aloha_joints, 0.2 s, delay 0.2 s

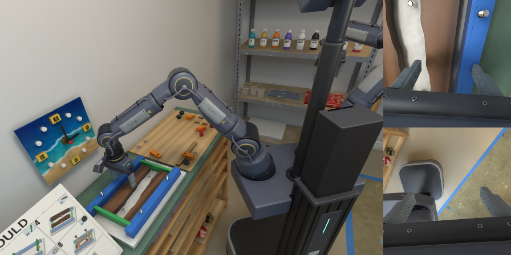R joints -19 -11 -16 100 -23 91 3, 312 -317 1136, 0 0 -100, 0 -100 0, 110. L joints 70 22 -24 77 10 63 47, 84 698 934, 0 0 -100, 62 78 0, 85. Torso joints 495. Base. Camera -591 507 1591, 82 -12 -56, -20 -98 -7
[1.223, 0.384, -0.418, 1.342, 0.178, 1.099, 0.828, 0.77, -0.333, -0.188, -0.277, 1.747, -0.400, 1.597, 0.055, 1.00, 0.495, 0.000, 0.000, 0.000]

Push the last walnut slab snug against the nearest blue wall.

[1.225, 0.435, -0.411, 1.315, 0.193, 1.078, 0.835, 1.00, -0.333, -0.188, -0.276, 1.747, -0.400, 1.597, 0.056, 1.00, 0.495, 0.000, 0.000, 0.000]
